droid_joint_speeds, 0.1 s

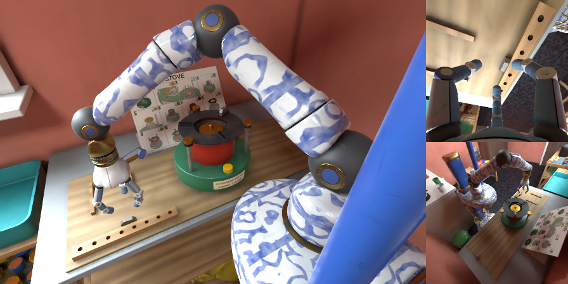R joints -17 53 49 93 -46 57 -87, 390 379 871, 0 -1 -100, -98 20 0, 62, tips 0 -39 147, 34 19 147, -34 19 146. Torso joints 540. Base. Camera -107 336 1366, 73 -36 -58, -46 -89 -3

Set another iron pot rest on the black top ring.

[-0.07, 0.18, -0.11, 0.03, -0.22, -0.24, -0.12, 0.56, 0.000, 0.000, 0.000, 0.000, 0.000, 0.000, 0.000, 0.000, 0.000, 0.000, 0.000, 0.000, 0.00]
